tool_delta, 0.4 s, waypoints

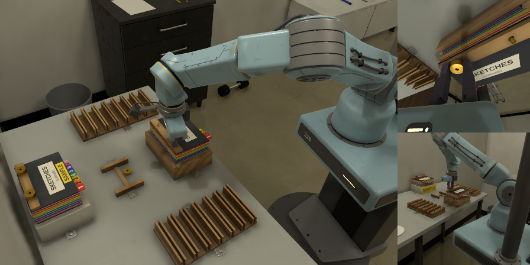R -42 632 676, 0 100 0, -26 0 96, 20. Base. Camera 1507, 3 67 74, 100 -5 0

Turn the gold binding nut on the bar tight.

R501500500500500491491 B500500500
